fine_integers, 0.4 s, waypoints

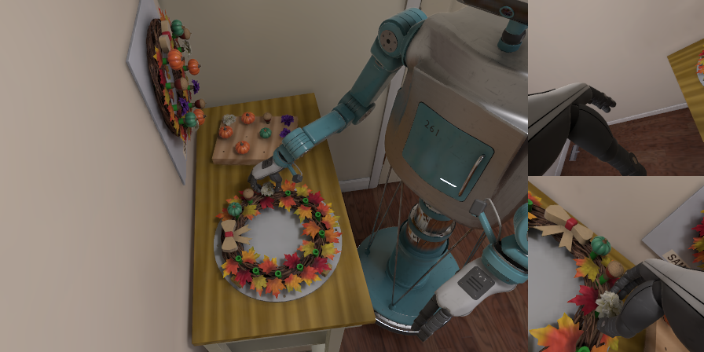R 430 -337 79, -1 1 -100, 77 -63 -1, 43, tips 15 18 124, 21 75 125, 4 76 125. L 422 250 357, 0 0 -100, -100 0 0, 96, tips 15 12 123, 21 -106 124, 4 -106 125. Base. Camera 743 291 1046, -27 -55 -79, -83 55 -10
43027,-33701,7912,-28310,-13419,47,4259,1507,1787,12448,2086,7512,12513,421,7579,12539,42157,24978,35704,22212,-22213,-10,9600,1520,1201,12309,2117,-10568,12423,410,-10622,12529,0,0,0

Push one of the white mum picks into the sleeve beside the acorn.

43045,-33712,8344,-28320,-13418,27,3478,1506,2187,12348,2098,7102,12548,421,7218,12495,42140,24989,35706,22213,-22213,-7,9600,1520,1201,12309,2117,-10568,12423,410,-10622,12529,11,0,0
